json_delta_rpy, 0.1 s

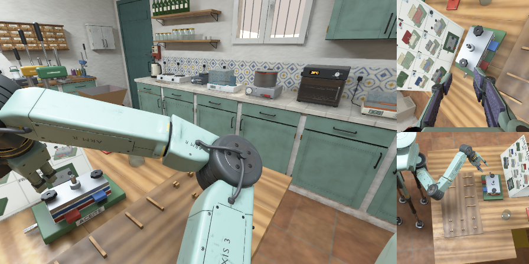R 731 14 1095, 58 2 -82, -69 -53 -50, 46. Base. Camera 227 -58 1367, 70 -57 -43, -63 -77 0

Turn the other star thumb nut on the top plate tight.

{"done": true}
